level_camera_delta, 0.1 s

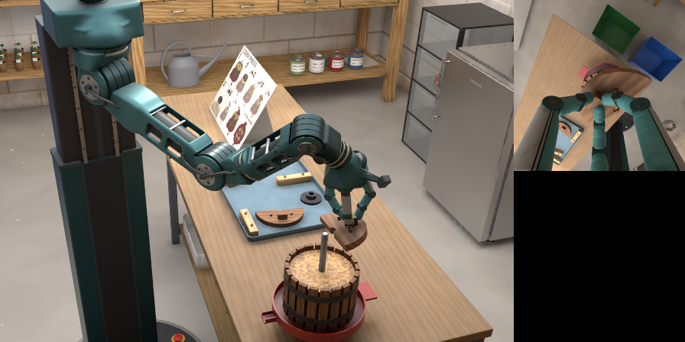R 217 783 1112, 18 98 2, -92 17 -35, 12, tips 0 -19 151, 11 7 150, -10 6 149. Base. Camera 1143, 1 52 86, 100 -2 0

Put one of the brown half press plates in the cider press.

R505517538510498515488t501520489i491484491m499491498
